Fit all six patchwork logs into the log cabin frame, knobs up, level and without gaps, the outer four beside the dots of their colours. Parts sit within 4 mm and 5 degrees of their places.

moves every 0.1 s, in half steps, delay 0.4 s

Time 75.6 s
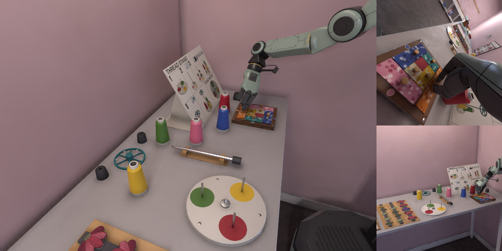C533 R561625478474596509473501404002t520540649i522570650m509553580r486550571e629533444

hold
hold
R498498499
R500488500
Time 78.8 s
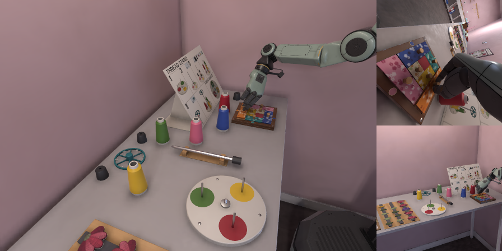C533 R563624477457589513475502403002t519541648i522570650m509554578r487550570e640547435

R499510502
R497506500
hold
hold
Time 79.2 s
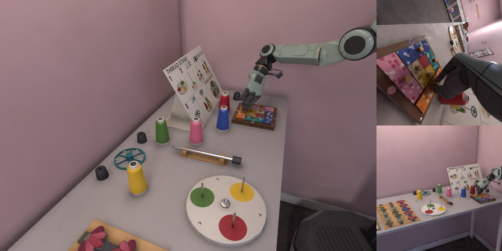C533 R562625477457589512475502403002t520541648i522570650m509554578r487550570e639546436

R497506500t500505499i500496499
R497508500t500502500i500499500
Rt500499500i500501500
R497506500
R497504500t500499500i500502500
R497502500
R499498502t500497500i499505501
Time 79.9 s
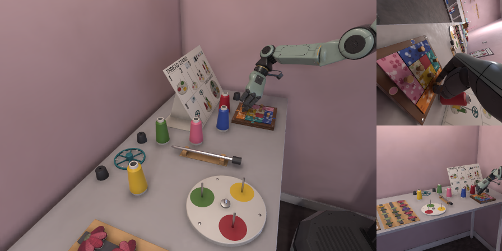C533 R562626477457589512475501403003t519540649i522570650m509554578r487550570e639545436

R499488502t501493500i499510501m500500502r500499503
R499462502500500497500t500491500i498511500r500499506
R498438499497500490500t500494500i499507500m500497506r500499507
R496420499493500473500m499499504r500499506
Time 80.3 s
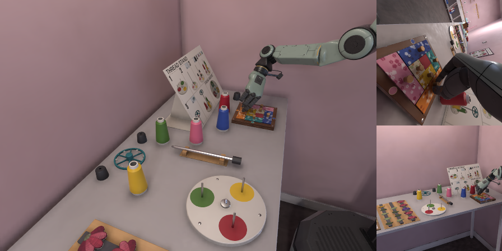C533 R562626477457589512475501403005t519539649i522571650m509554578r487550570e639546436

R492410501487500456500r500499504
R489412505487500453500m500500503
R490426503487500456500m500500503r500500502
R494442501489500467500
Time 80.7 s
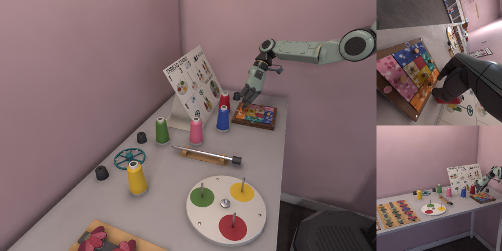C533 R562616477462592511475501403017t520531649i520582650m509552582r487549576e637544436

R497454500494500478500m500500503
R500474500m500500503
hold
Rm500501502
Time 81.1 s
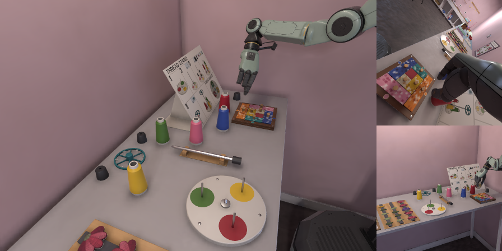C533 R561599478493600502475500403018t519530649i520582650m508552585r487548579e623525445

R500500500
hold
hold
hold
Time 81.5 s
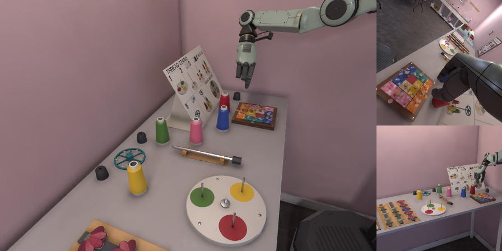C533 R561595478500600500475500403018t519530649i520582650m508552588r487548580e621521446

hold
hold
hold
hold
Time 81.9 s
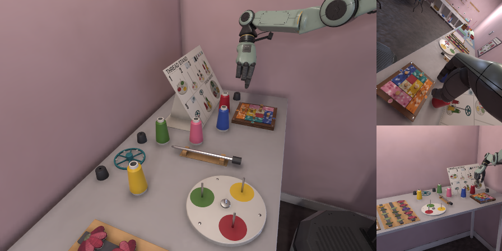C533 R561595478500600500475500403018t519530649i520582650m508553589r487548580e621521446

hold
hold
hold
hold
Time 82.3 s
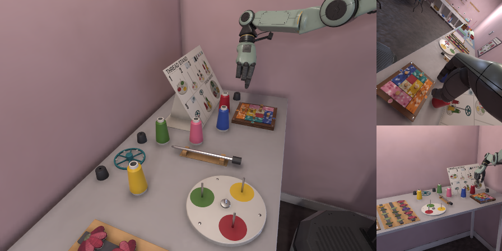C533 R561595478500600500475500403018t519530649i520582650m508553589r487548580e621521446

hold
hold
hold
hold
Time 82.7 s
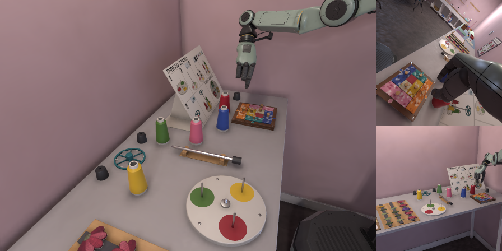C533 R561595478500600500475500403018t519530649i520582650m508553589r487548580e621521446

done
